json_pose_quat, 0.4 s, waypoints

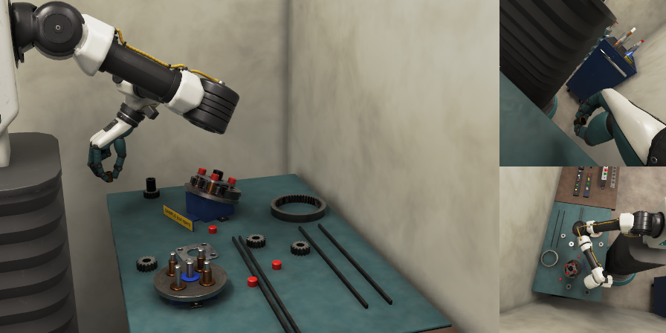R 269 -275 966, -1 4 -100, -16 99 4, 10, tips 15 34 124, 23 58 125, 7 59 125, -10 43 56, -22 42 51. Base. Camera -1234 -164 1491, 90 -29 -33, -31 -95 -1
{"arm": {"position": [0.269, -0.275, 0.966], "rotation": [0.001, 0.082, -0.996, -0.019], "gripper": 0.010, "thumb": [0.015, 0.034, 0.124], "index": [0.023, 0.058, 0.125], "middle": [0.007, 0.059, 0.125], "ring": [-0.010, 0.043, 0.056], "little": [-0.022, 0.042, 0.051]}, "base": [0.000, 0.000, 0.000]}

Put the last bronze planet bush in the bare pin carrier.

{"arm": {"position": [0.267, -0.241, 0.977], "rotation": [0.000, 0.065, -0.998, -0.024], "gripper": 0.000, "thumb": [0.015, 0.045, 0.121], "index": [0.022, 0.052, 0.123], "middle": [0.006, 0.053, 0.122], "little": [-0.021, 0.042, 0.051]}}
